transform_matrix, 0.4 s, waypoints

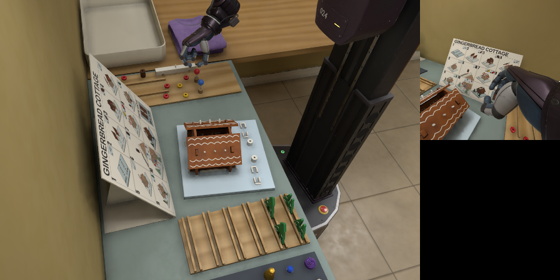R 495 -87 1081, 23 52 -83, 97 -14 18, 7, tips 15 25 91, 15 54 92, 5 36 62, -8 34 55, -18 33 50. Base. Camera 809 635 1750, -29 -55 -79, -91 41 5
matrix: 0.019 0.974 0.225 0.495 0.845 -0.136 0.518 -0.087 0.535 0.180 -0.825 1.081; gripper: 0.007; thumb: 0.015 0.025 0.091; index: 0.015 0.054 0.092; middle: 0.005 0.036 0.062; ring: -0.008 0.034 0.055; little: -0.018 0.033 0.050
base: 0.000 0.000 0.000

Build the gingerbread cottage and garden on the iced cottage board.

matrix: 0.019 0.974 0.227 0.494 0.844 -0.137 0.518 -0.087 0.535 0.182 -0.825 1.081; thumb: 0.014 0.025 0.091; index: 0.015 0.054 0.091
base: 0.000 0.000 -0.149
